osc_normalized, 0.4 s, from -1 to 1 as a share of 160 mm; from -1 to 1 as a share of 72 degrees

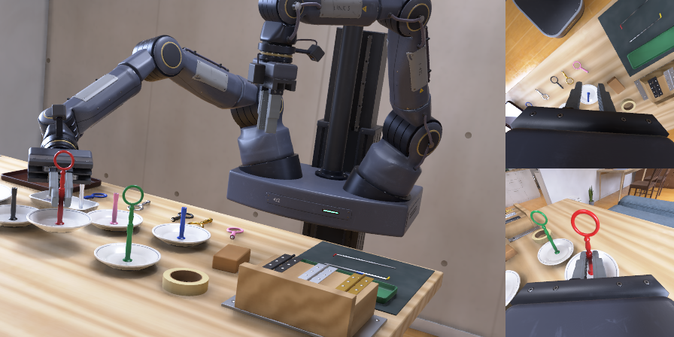R 783 -270 884, 72 59 -38, 63 -77 0, 9. L 517 -9 1031, 0 0 -100, 73 69 0, 28. Camera 1753 424 1223, -92 -34 -21, -36 92 12

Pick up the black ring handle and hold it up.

[0.020, -0.022, -0.139, -0.003, -0.003, -0.020, 1.00, 0.002, 0.002, 0.004, 0.003, 0.000, 0.346, 0.49]
